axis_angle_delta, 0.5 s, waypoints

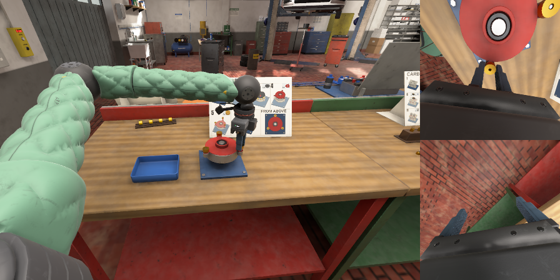R 660 -560 223, 0 0 -100, 0 100 0, 110. L 691 242 114, 0 0 -100, 100 6 0, 24. Head 31 32. Camera 138 44 504, 72 43 -54, 51 -86 -1

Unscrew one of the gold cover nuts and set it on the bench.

right position: 0.0 0.0 0.0; rotation: -0.14 0.04 -0.99 0.1
left position: -0.1 0.6 2.8; rotation: 0.02 0.01 -1.00 5.7; gripper: 0.0
head: -0.1 0.0
